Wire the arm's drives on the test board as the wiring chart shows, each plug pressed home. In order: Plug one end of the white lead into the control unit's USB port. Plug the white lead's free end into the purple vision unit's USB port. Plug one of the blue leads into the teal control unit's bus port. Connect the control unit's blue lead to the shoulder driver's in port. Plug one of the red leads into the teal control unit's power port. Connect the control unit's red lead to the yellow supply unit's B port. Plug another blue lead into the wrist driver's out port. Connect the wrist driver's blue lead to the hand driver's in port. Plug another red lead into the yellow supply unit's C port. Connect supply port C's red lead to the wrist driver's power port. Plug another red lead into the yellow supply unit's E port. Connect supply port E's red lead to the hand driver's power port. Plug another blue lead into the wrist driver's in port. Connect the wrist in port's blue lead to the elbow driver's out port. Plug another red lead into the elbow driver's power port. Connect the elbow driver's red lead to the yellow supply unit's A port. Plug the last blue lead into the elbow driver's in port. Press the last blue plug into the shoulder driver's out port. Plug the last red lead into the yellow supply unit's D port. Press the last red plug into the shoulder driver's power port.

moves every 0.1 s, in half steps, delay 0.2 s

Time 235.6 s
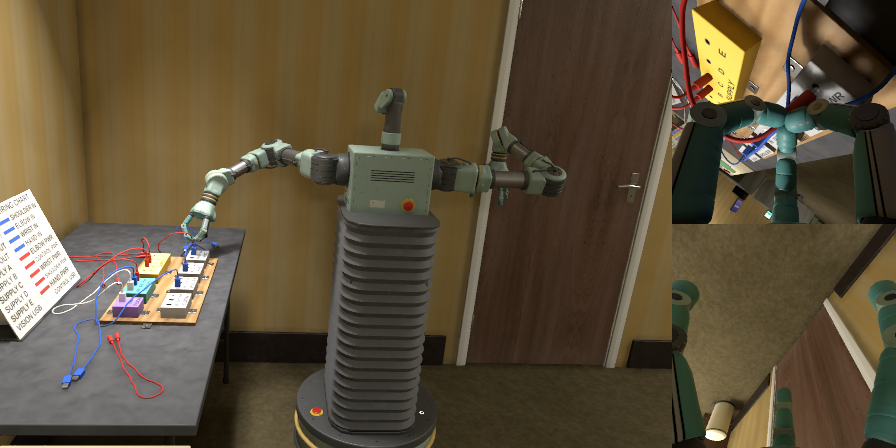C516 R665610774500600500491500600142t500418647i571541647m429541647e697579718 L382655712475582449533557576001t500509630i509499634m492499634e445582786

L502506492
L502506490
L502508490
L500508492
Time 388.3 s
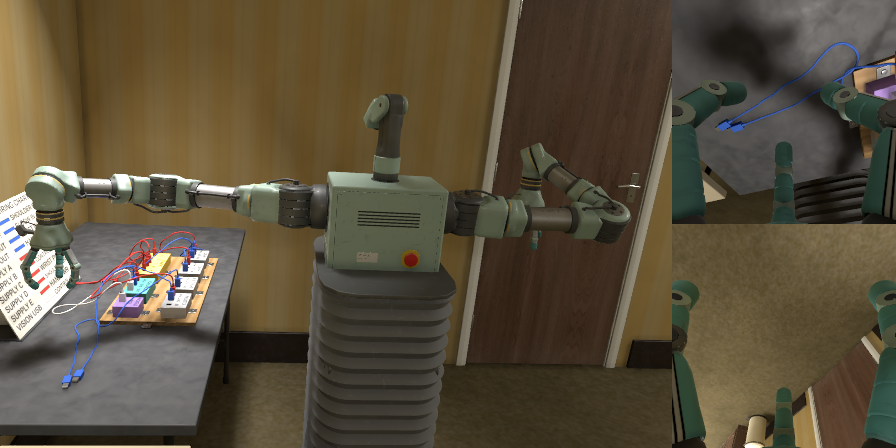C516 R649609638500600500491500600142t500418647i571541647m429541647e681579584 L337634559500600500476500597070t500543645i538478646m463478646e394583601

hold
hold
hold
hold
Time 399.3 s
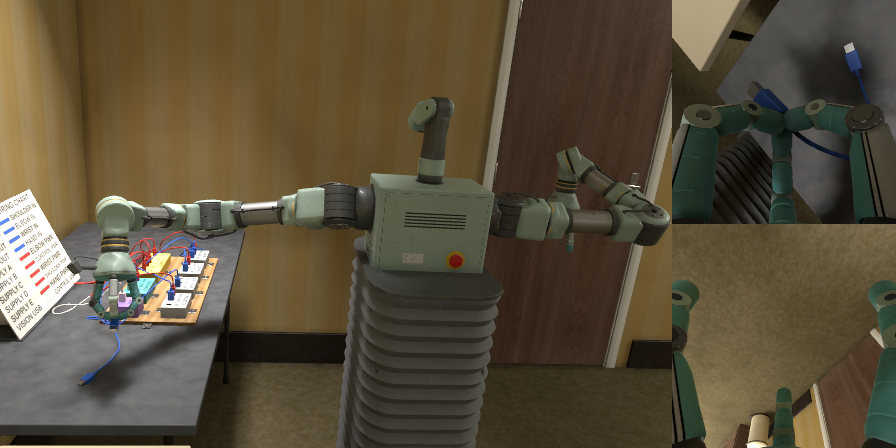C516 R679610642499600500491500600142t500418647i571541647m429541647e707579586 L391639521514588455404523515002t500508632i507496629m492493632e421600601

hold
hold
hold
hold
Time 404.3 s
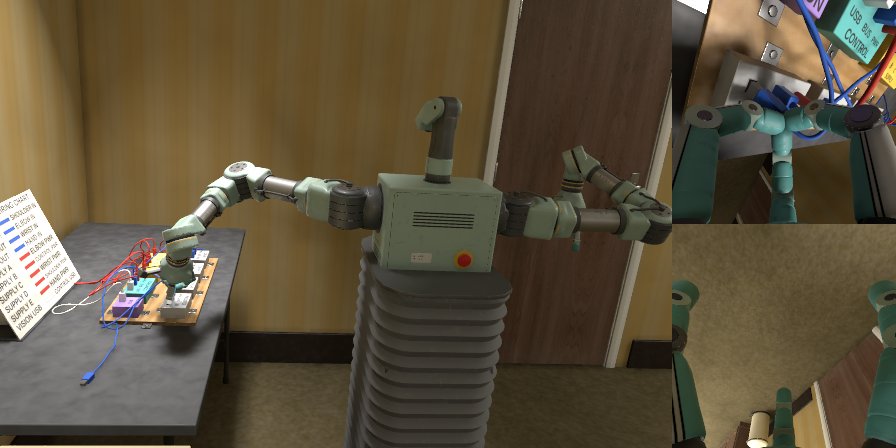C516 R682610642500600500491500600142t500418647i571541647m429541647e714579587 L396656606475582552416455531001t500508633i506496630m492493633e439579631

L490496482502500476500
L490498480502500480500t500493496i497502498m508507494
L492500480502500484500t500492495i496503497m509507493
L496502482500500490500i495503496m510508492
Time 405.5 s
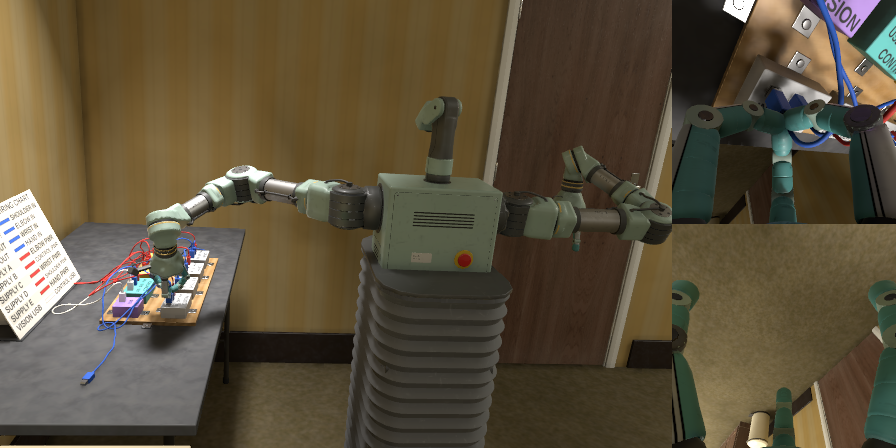C516 R682610643500600500491500600142t500418647i571541647m429541647e714579587 L394657602494594533409482536001t500508633i506496630m492493633e441583633

L500502500462500492500
L500502502466500494500
L500502500476500496500
L500502498
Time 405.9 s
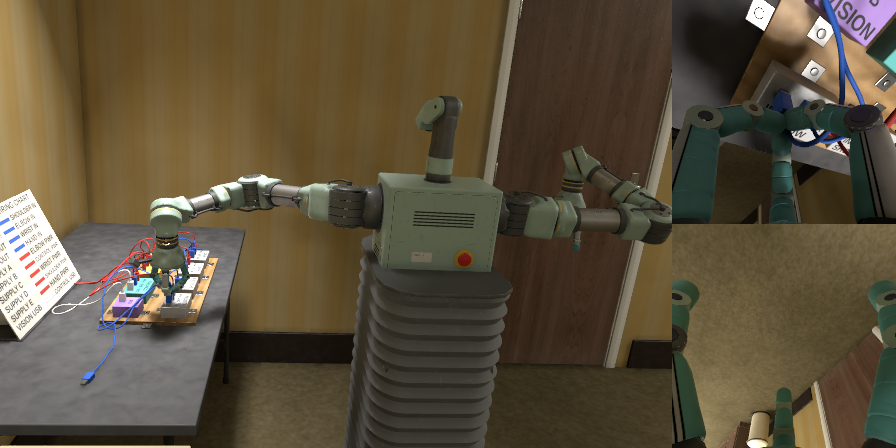C516 R682610643500600500491500600142t500418647i571541647m429541647e714579587 L394657601498599511408494539001t500508633i506496630m492493633e447589641

hold
hold
L498504494t500489492i492505493m513510488
L498504494i491506492m514511487
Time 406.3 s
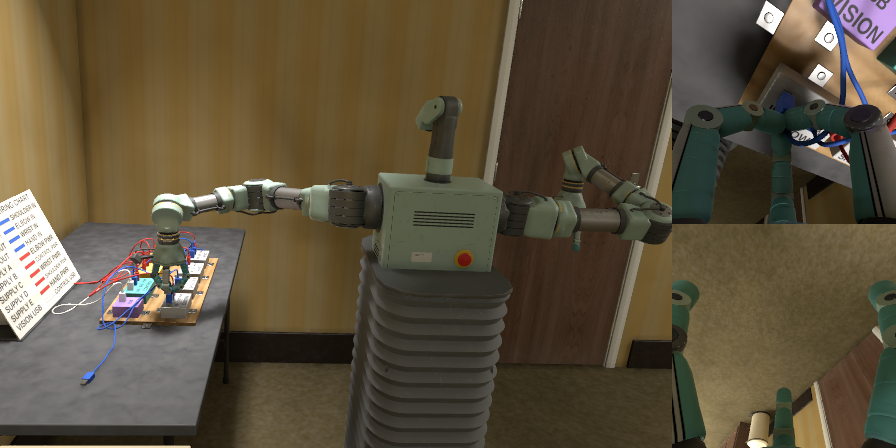C516 R682610643500600500491500600142t500418647i571541647m429541647e714579587 L394657601500600500408500539001t500508633i506496630m492493633e450592643

L498506494t500488491
L498510494
L498516494
L500520496
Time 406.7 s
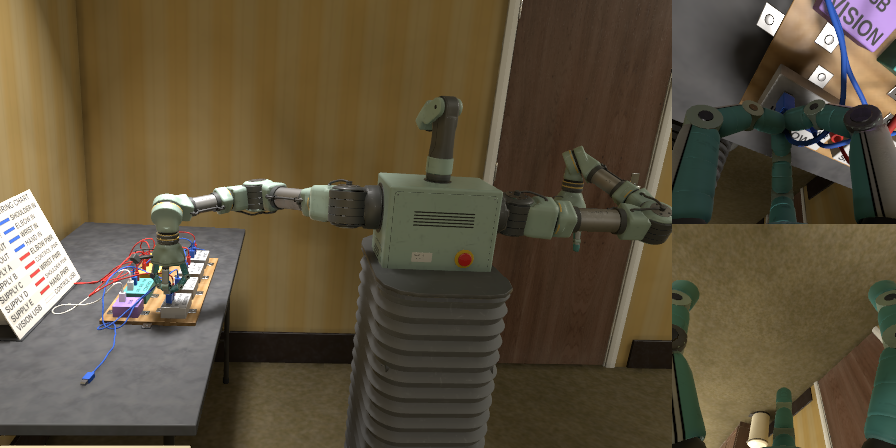C516 R682610643500600500491500600142t500418647i571541647m429541647e714579587 L394657601500600500408500539001t500508633i506496630m492493633e449592643

L500524498
L500526498
L500524496
L500528496
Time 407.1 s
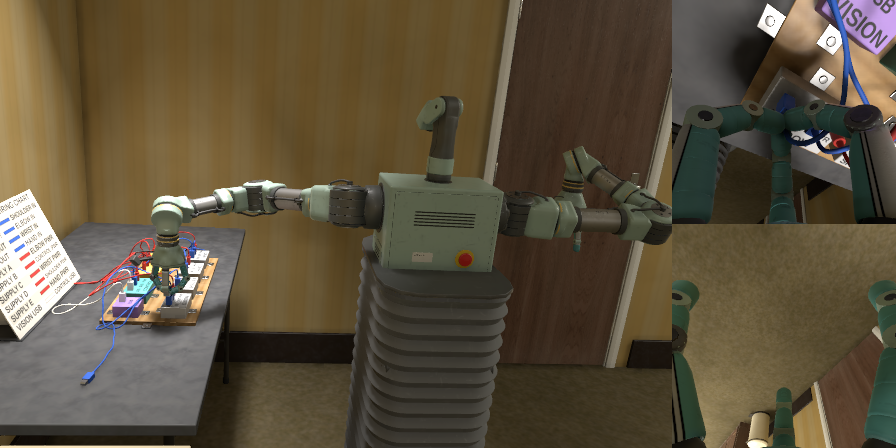C516 R682610642500600500491500600142t500418647i571541647m429541647e714579587 L394658601499600500408499539001t500508633i506496630m492493633e449593642

hold
L500524496
L502514496
L502506496t500488493i491506494m515510490
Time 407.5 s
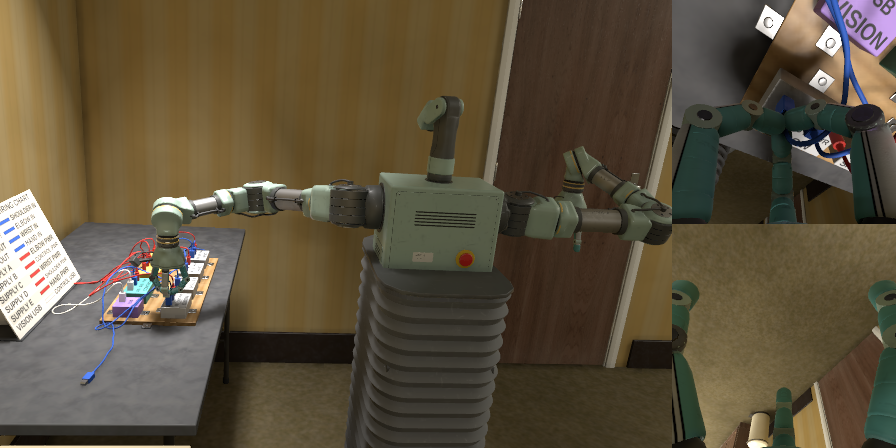C516 R682610643500600500491500600142t500418647i571541647m429541647e714579587 L394659601499600500408499539002t500508632i506496629m491493631e449594642

L502504496t500493495i495503497m510507493
Lt500504498i504498501m499502498
Lt500511500i510494503m492497500
Lt500512501i512493504m491496501
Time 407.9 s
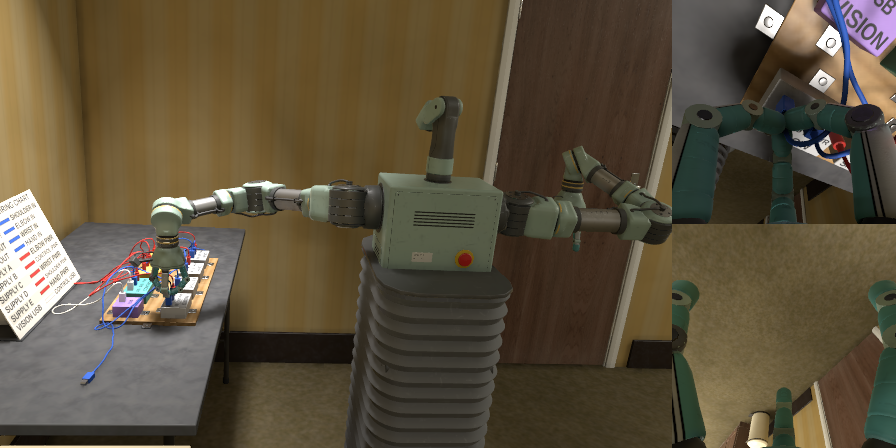C516 R682610643500600500491500600142t500418647i571541647m429541647e714579587 L394659601500600500408500539002t500508633i507496629m491493632e449593642

Lt500510502i508495503m491495502
Lt500507501m496498501
hold
hold
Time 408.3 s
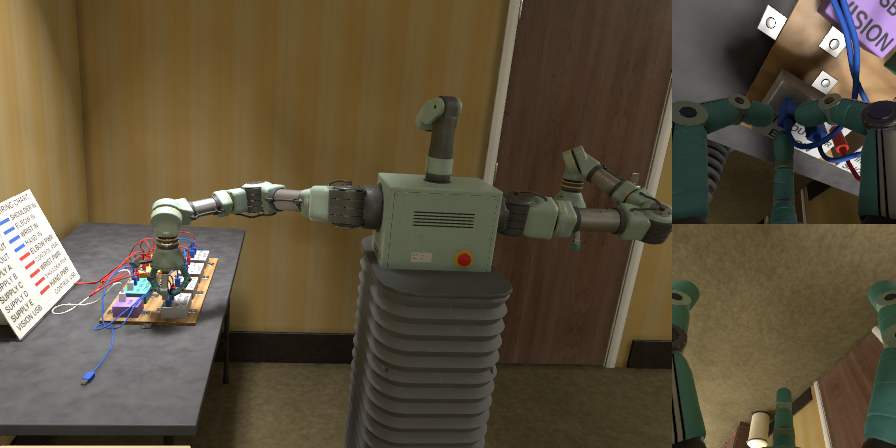C516 R682609642500600500491500600142t500418647i571541647m429541647e714579587 L394660600500600500408500539022t500520633i517491632m484491632e449594642

hold
Lt500500501
Lt500499500
Lt500498500
Lt500498500
L500492498t500498500
L500462498
L500426498e498460506
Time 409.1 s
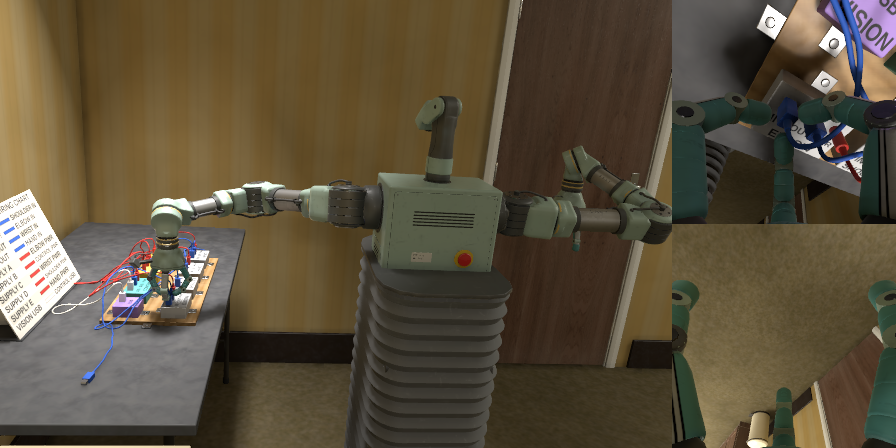C516 R682610642500600500491500600142t500418647i571541647m429541647e714579587 L394660601500600500408500539025t500521633i517490633m482490632e449594642

L500400500
L500394498
L502404498
L502422496
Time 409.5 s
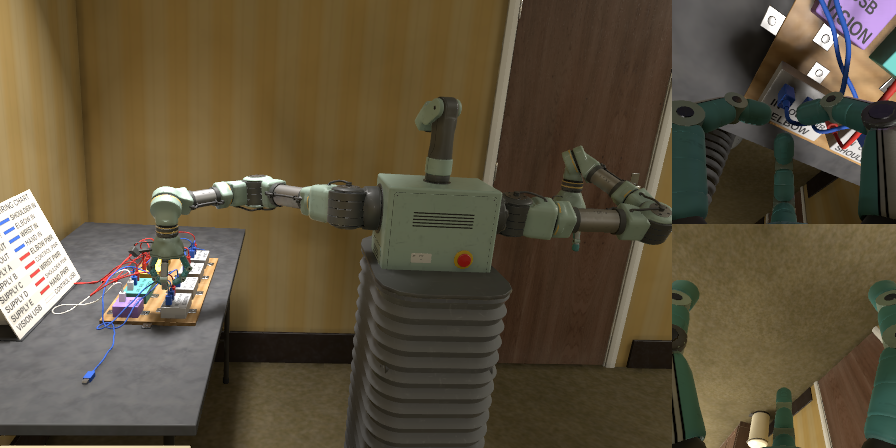C516 R682610642500600500491500600142t500418647i571541647m429541647e714579587 L394649601500600500408500539025t500520633i517490633m482490632e449587643

L500452498
hold
hold
hold
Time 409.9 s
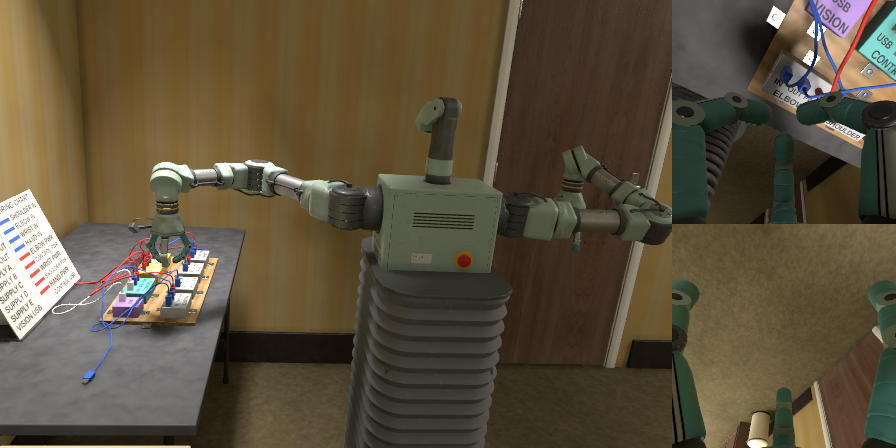C516 R682610643500600500491500600142t500418647i571541647m429541647e714579587 L394634601500600500408500539025t500520633i517490633m482490632e449577643

L500498498
R500490498e500492504 L500490498e500496500
R500474498e500476504 L500476498e500482500
R500456498e500462504 L500458498e500464500
R502446498e500454506 L500446498e500452500
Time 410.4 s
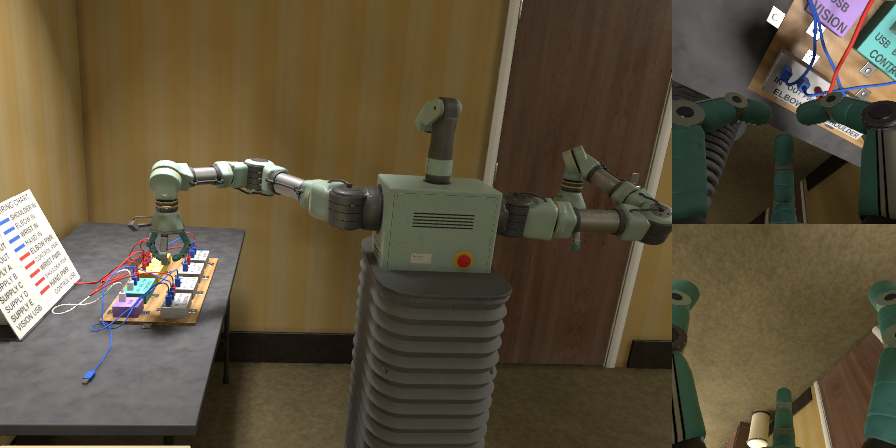C516 R682609643500600500491500600142t500418647i571541647m429541647e714579587 L394634601500600500408500539025t500520633i517490633m482490632e449577643

R502444498e500454506 L500444498e502448502
R500448498e500452504 L502448498e502452502
R500450498e500452502 L502452498e502454502
R500456498e500454502 L500456498e500458502
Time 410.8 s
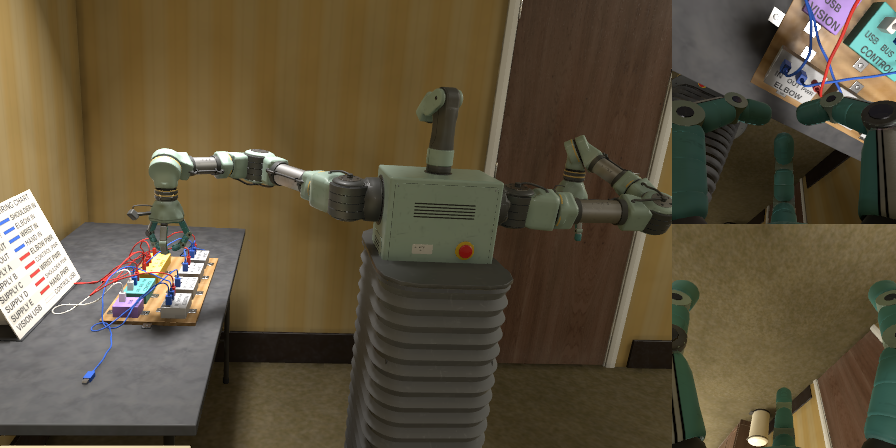C516 R682600643500600500491500600142t500418647i571541647m429541647e714572588 L394625601500600500408500539025t500520633i517490633m482490632e449569643

R502454498e500454502 L500454498e500454500
R500452498e500452502 L500452498e500454500
R500456496e500454500 L500456498e502458502
R500470496e500464498 L500470498e500470502
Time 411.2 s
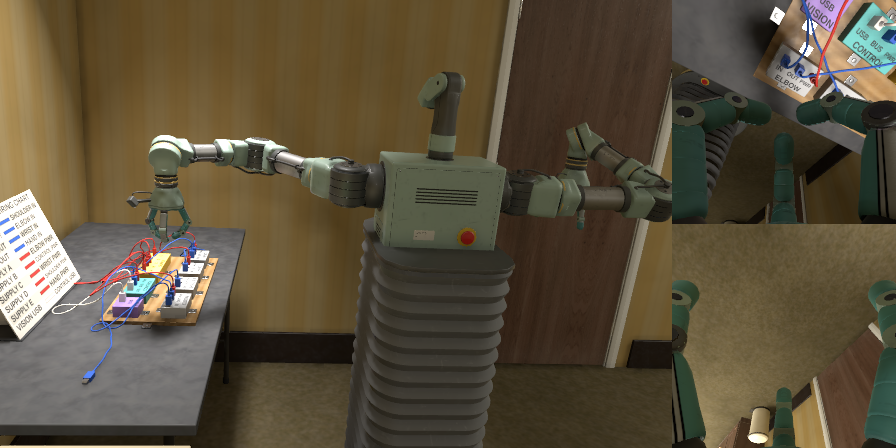C516 R682592643500600500491500600142t500418647i571541647m429541647e714563588 L394616601500600500408500539025t500520633i517490633m482490632e449560643

hold
hold
hold
hold
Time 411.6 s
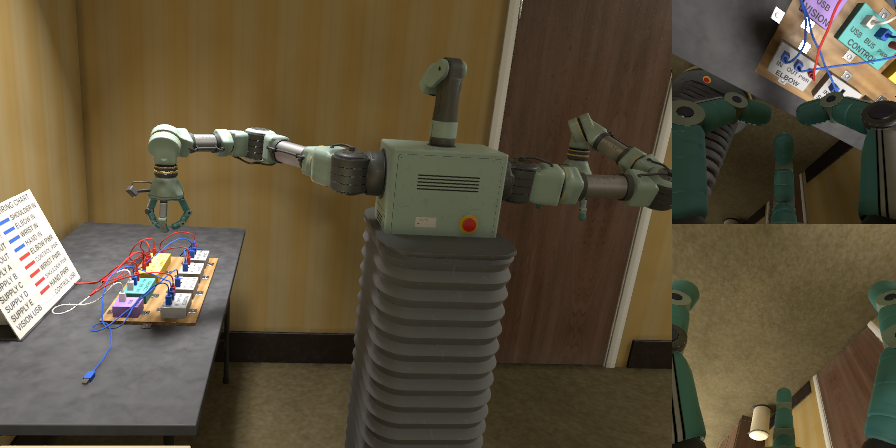C516 R682586642500600500491500600142t500418647i571541647m429541647e714556587 L394610601500600500408500539025t500520633i517490633m482490632e449554643

hold
hold
L492504476496532500500
L484512454492564498500
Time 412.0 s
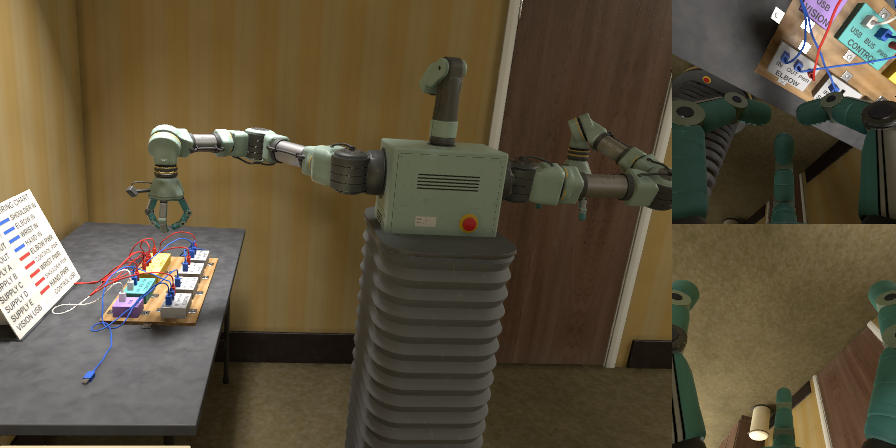C516 R682586642500600500491500600142t500418647i571541647m429541647e714556587 L394611601500600500408500539025t500520633i517490633m482490632e449554643

R500498498 L478518436488586496500
L476518434488590496500
L476518434490590494500e474558462
L478516436490590492500e474558458
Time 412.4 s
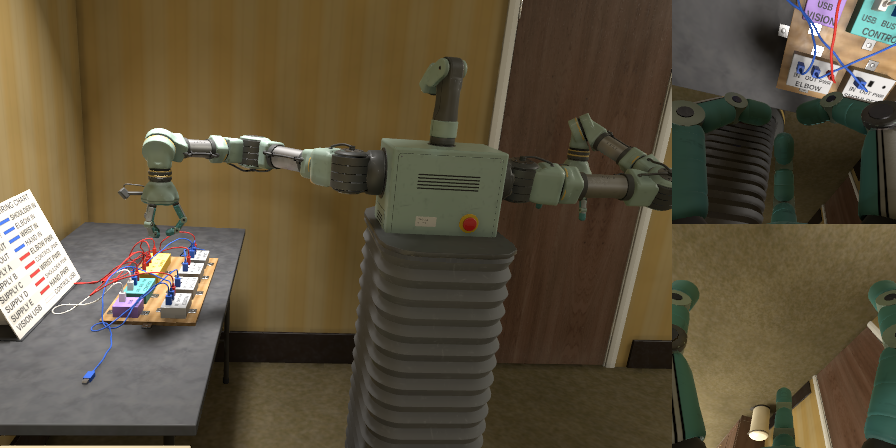C516 R682586642500600500491500600142t500418647i571541647m429541647e714556587 L391613593500600494430504571025t500520633i517490633m482490632e446559640

L478516436488590490500e476558456
L478516436488590490500e480556456
L478518436488590488500
L478518436488590486500
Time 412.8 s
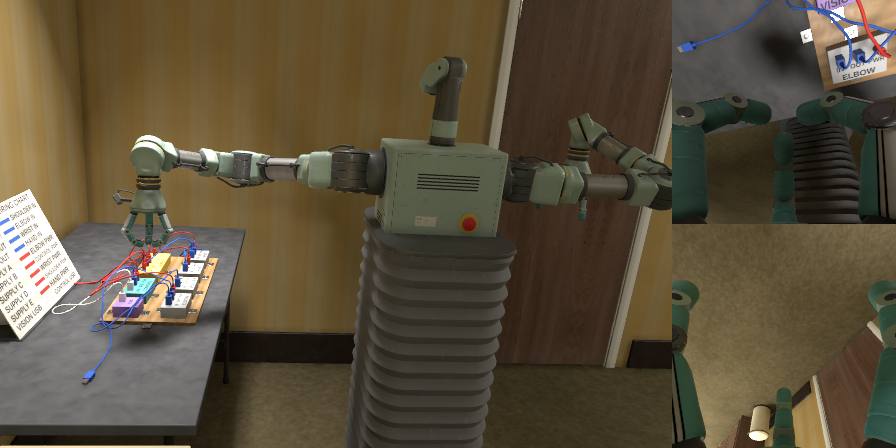C516 R682586642500600500491500600142t500418647i571541647m429541647e714556587 L386617581501599487480513597025t500520633i517490633m482490632e440570632

L478518436488590484500
L478518436488588482500
L478518436488588480500
L478518436488588478500e488548438
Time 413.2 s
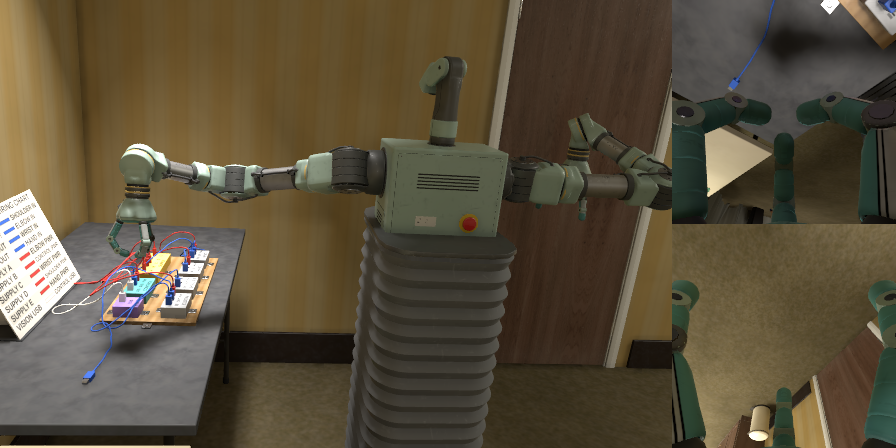C516 R682586642500600500491500600142t500418647i571541647m429541647e714556587 L382621569500598479538520591025t500520633i517490633m482490632e437579623

L478518436488588478500
L478518436488588476500
L478518436490586474500
L478516436488586472500
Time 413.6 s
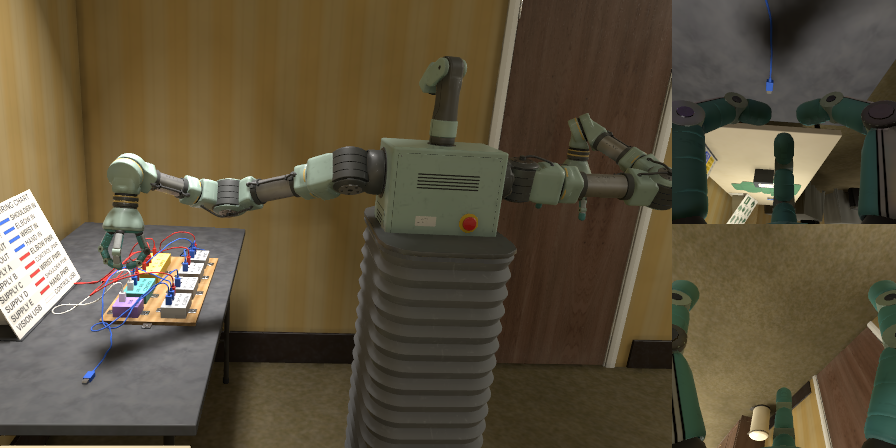C516 R682586642500600500491500600142t500418647i571541647m429541647e714556587 L378624557500596471582517554025t500520633i517490633m482490632e434588611

L478516436488584472500
L478518436488586470500
L480522438488584468500
L480526440488584466500
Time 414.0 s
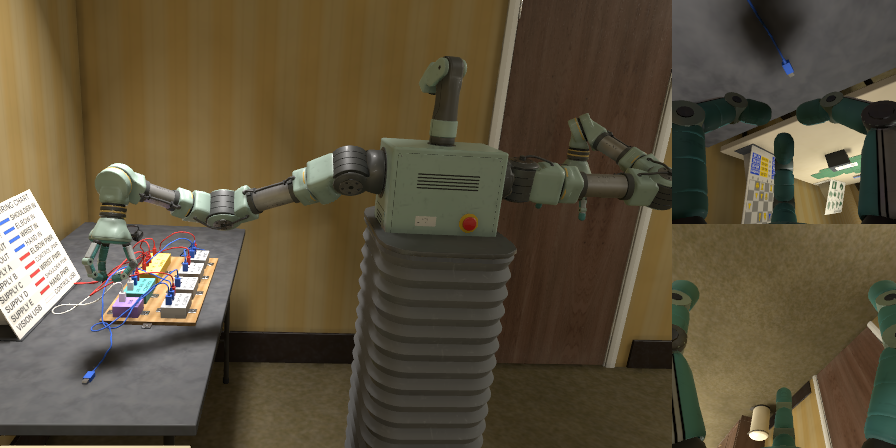C516 R681586642500600500491500600142t500418647i571541647m429541647e714556587 L373628546499593464600502502025t500520633i517490633m482490632e433593599

L482534444486582464500e506530426
L482540448486582464500
L486550456488582462500
L488556464488582460500
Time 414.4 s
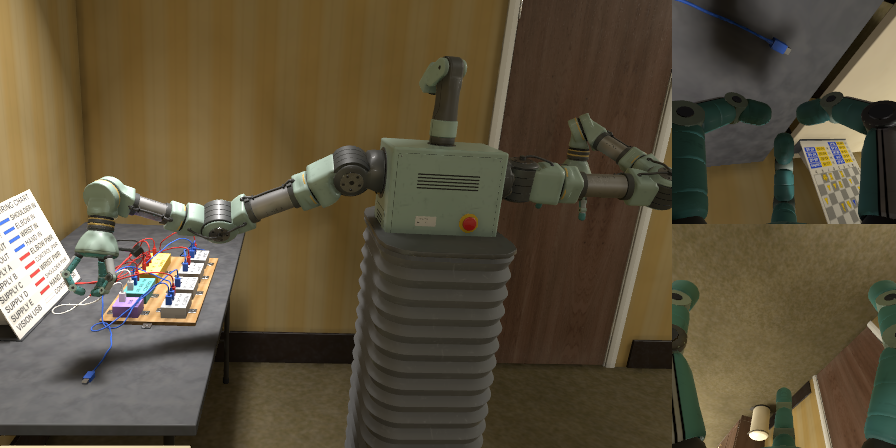C516 R681586642500600500491500600142t500418647i571541647m429541647e714556587 L369634535499590457585478452025t500520633i517490633m482490632e432598586

L492562474488580458500
L496564482488578458500
L498568488488578456500
L500568494488572458500
